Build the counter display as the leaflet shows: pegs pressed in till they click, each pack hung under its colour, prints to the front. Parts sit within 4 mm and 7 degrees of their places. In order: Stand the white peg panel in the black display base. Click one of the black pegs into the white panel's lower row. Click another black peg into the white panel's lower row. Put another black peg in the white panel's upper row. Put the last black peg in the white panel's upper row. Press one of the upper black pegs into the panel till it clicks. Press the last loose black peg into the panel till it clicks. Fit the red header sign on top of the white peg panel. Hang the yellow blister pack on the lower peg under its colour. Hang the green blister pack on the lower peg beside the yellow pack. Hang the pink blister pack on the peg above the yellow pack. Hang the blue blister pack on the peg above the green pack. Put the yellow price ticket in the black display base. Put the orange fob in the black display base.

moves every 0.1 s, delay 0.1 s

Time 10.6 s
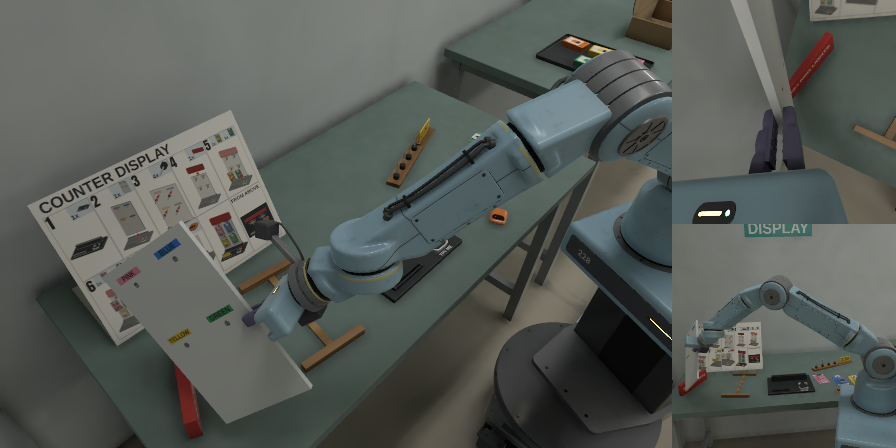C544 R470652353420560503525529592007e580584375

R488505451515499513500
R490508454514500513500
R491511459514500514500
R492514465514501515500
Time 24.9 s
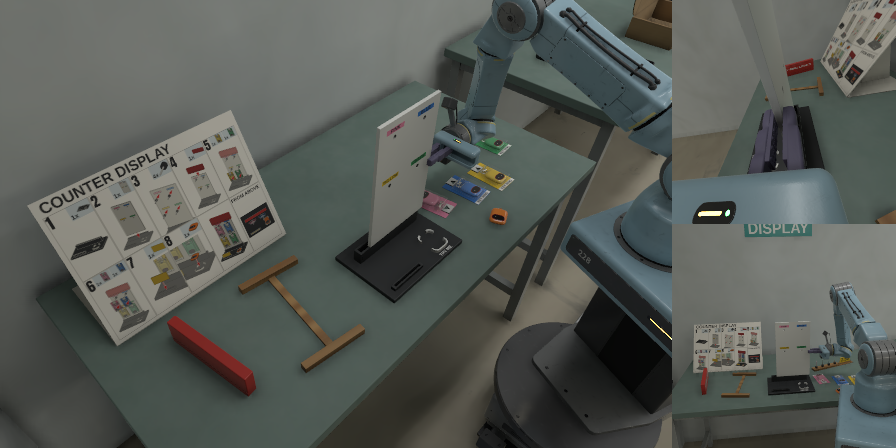C544 R546670472431496427427500569007e586594486

hold
hold
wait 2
R500499500
R500497500500500500500
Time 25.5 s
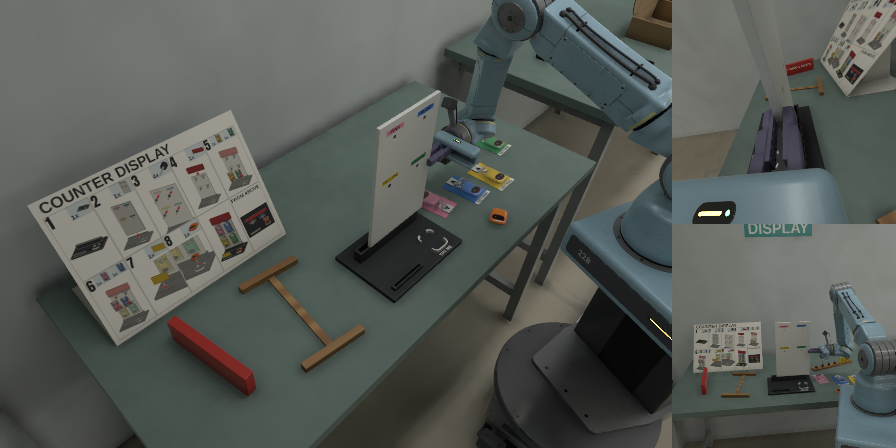C544 R546670472431497427427500569007e585594485

R500494499
R499493499500500500500
R498495499
R496497498
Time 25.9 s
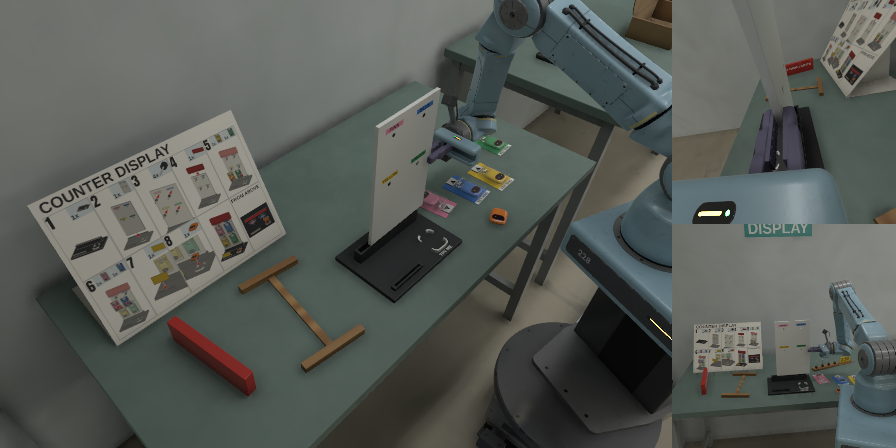C544 R546668472431498427427500569007e586591484

R495499498499500502500
R494500498
R495500498
R495499497499500501500
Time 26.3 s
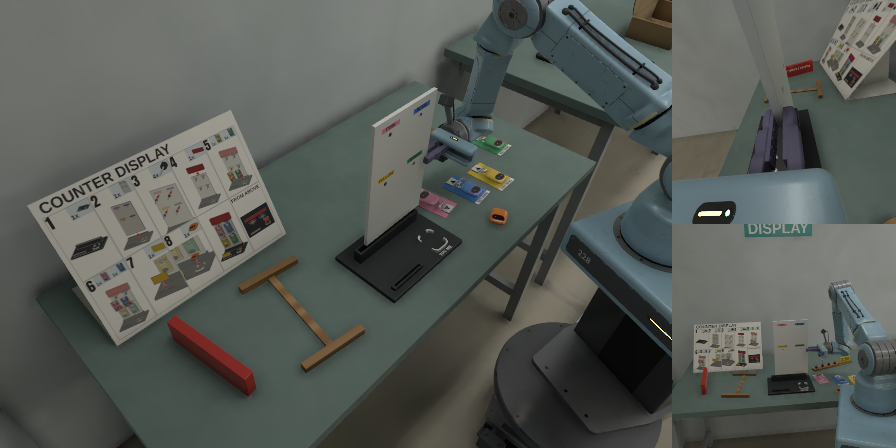C544 R544668471431497428427499569007e585591483

R496499497498500502500
R496500497498500502500
R496500496498500502500
R497501496498500502500
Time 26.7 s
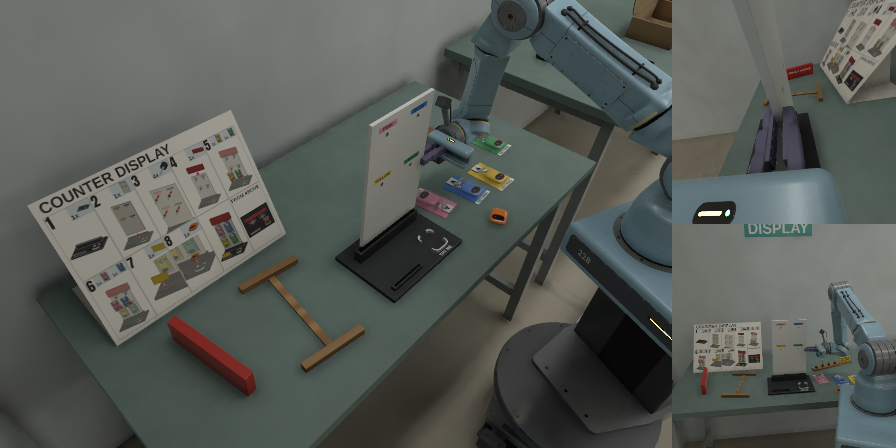C544 R542668469431495428428499569007e584592483

R499502499498500502500
R501504501498500502500
R501505501
R501505500
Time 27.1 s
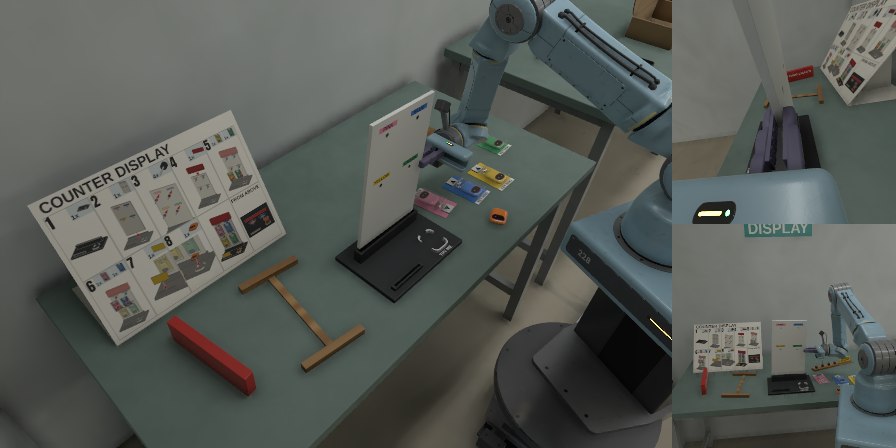C544 R542669469431492428428499569007e584595485

R501505500499500501500
R501505501
R502503502
R503501503
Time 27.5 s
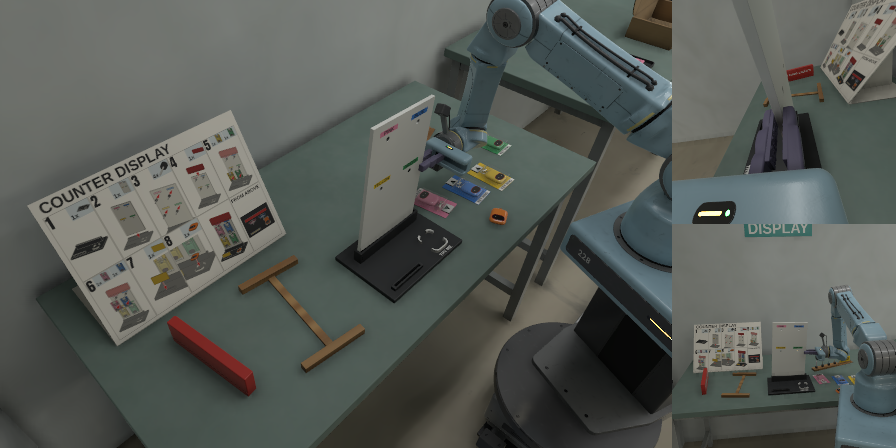C544 R542672469431491428428499569007e584597486

R504500504
R503501503500500500500
R500502500502500499500
R498503498503500497500
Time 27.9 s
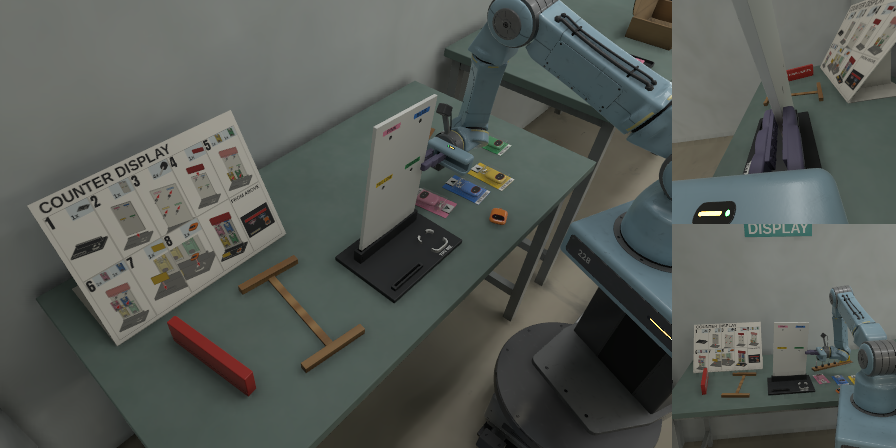C544 R543672470431492428428499569007e584598486

R498504498503500497500
R498505499502500498500
R498505499502500498500
R499505499
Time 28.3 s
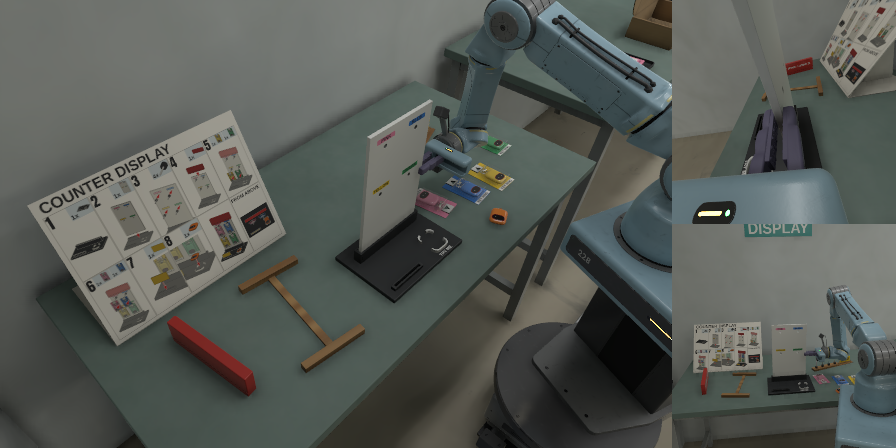C544 R542674469431497428428499569007e582597484

R500506499501500499500
R500506500
R499505500
R499505499
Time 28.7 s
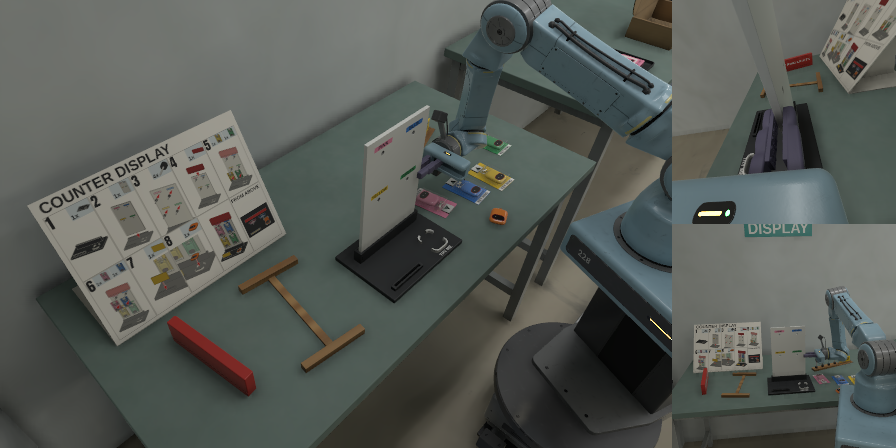C544 R541677469431498428428499569007e581599483

R500505499501500500500
hold
R500500500499500500500
R500500500500500500500
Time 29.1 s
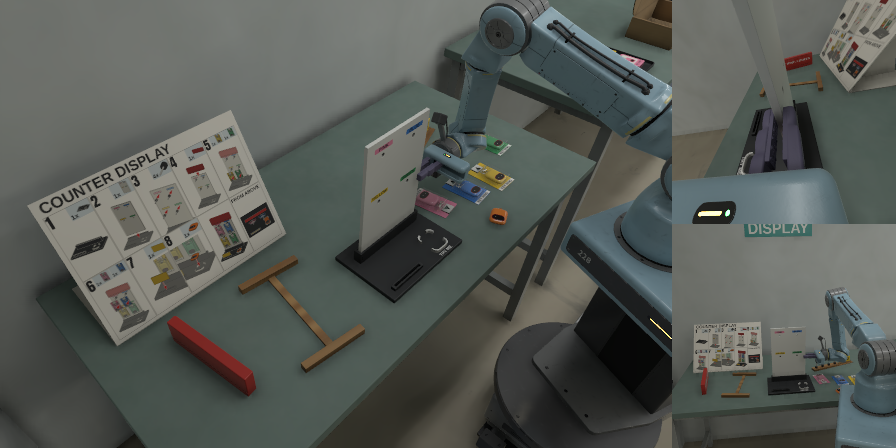C544 R541677469431498428428499569007e581600484

hold
hold
hold
hold
R499500500501500499515
